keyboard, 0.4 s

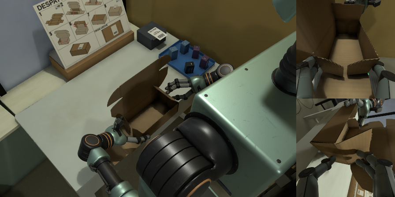R 123 846 664, -90 43 -13, -42 -90 -6, 49, tips 0 -33 145, 12 35 147, -12 32 146. L -29 890 524, 62 47 63, 71 0 -70, 115, tips 0 67 146, 12 -65 147, -12 -64 147. Base. Camera 926, 2 80 60, 100 -3 0

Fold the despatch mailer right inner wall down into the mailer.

R> a9 f6 w1 i3 q10 l12 x9 thumb 0 -3 1 middle 0 0 1 L> x15
